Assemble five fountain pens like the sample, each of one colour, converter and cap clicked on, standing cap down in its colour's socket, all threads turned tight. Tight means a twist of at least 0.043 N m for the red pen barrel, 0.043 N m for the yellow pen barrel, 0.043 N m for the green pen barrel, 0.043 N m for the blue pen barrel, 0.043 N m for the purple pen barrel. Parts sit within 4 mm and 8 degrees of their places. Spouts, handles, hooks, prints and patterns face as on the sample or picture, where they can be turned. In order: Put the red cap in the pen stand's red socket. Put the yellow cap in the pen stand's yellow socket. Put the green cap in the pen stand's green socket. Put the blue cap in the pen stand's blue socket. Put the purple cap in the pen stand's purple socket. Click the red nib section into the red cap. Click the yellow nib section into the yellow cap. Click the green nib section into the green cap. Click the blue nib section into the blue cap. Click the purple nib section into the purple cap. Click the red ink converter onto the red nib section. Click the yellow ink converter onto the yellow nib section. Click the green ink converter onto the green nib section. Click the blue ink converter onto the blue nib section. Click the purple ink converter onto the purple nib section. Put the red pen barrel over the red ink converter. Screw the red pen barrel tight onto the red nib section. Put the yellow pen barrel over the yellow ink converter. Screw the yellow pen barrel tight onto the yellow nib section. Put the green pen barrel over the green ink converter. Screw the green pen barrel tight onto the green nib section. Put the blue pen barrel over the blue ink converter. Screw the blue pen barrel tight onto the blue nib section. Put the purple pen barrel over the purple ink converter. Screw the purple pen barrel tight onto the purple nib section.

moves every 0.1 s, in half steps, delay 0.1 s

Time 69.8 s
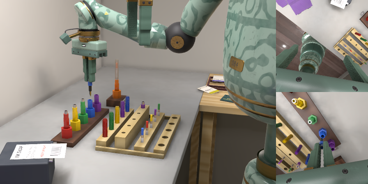C516 R463576543499600500419500559008e533537528 L501527440499600500479500598110e517480371

hold
R501506502
R500514500
R500520500
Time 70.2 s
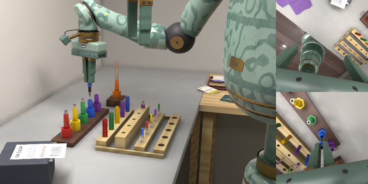C516 R463577543499600500419499559008e532538527 L501527440499600500479500598110e517480371

R500524500
R502528499
R500528500
R500526500
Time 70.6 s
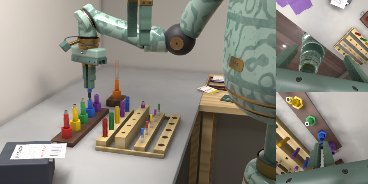C516 R462582543499600500420499559008e532538524 L501527440499600500479500598110e517480371

R502522499
R503520501
R502518499
R502518499
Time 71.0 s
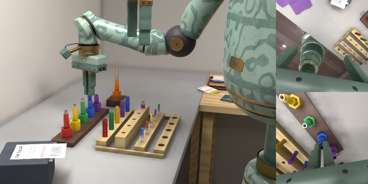C516 R462587543499600500420499559008e532539521 L501527440499600500479500598110e517480371

R503522498
R504528500
R504534500
hold
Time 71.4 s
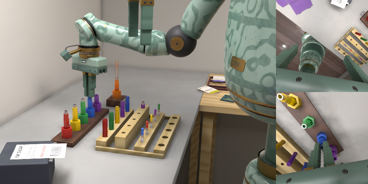C516 R462588543498600500420498559008e532539520 L502527440499600500479500598110e517480371

hold
R503522501
R503510501e504500507
R502494499e504498511
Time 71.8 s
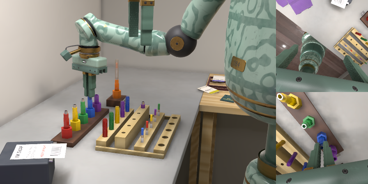C516 R462588543498600500420498559008e532539521 L502527440499600500479500598110e517480371

R500480500e503498512
R500478500
R502488499
hold
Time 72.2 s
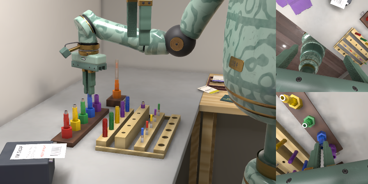C516 R462585543499600500420499559008e532539522 L501527440500600500479500598110e517480371

hold
R500512500
R500522500
R502516499
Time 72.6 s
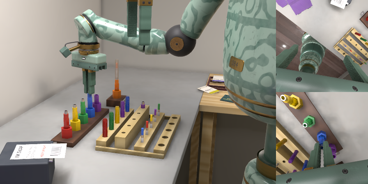C516 R462587543499600500420499559008e532539521 L501527440499600500479500598110e517480371

hold
hold
hold
R500502500500500500517
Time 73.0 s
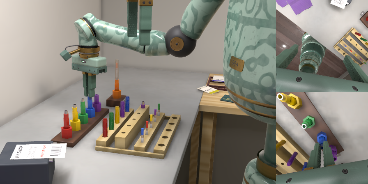C516 R462588543499600500420499559008e532539521 L501527440499600500479500598110e517480371

hold
hold
hold
R503490501
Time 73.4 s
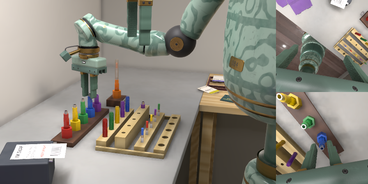C516 R462588543499600500420499559025e532539521 L501527440500600500479500598110e517480371

R503478501
R515468503
R541462503
R571468502e568518537
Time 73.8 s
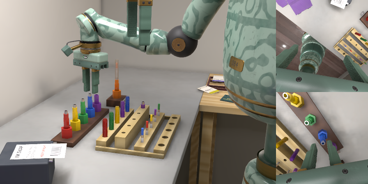C516 R465583543499600500420499559025e534539523 L501527440500600500479500598110e517480371

R597484503e592522534
R609502503499500498500e603524521
R611516504e604520504
R607526504e600516485
